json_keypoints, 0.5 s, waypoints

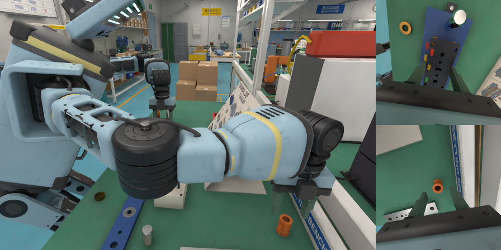R 529 -589 76, 1 0 -100, 87 -50 1, 55. L 398 9 78, 0 -1 -100, 87 -49 0, 58. Base. Camera 178 -802 449, 35 84 -42, 92 -39 0
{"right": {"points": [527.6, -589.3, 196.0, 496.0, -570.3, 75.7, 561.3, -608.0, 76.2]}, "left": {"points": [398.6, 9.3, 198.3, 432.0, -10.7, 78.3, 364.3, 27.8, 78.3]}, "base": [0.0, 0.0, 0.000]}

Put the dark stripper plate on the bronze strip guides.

{"right": {"points": [527.5, -588.8, 196.2, 496.1, -569.8, 75.9, 561.3, -607.5, 76.5]}, "left": {"points": [398.9, 9.5, 186.5, 427.2, -7.7, 66.5, 369.6, 25.1, 66.5]}}
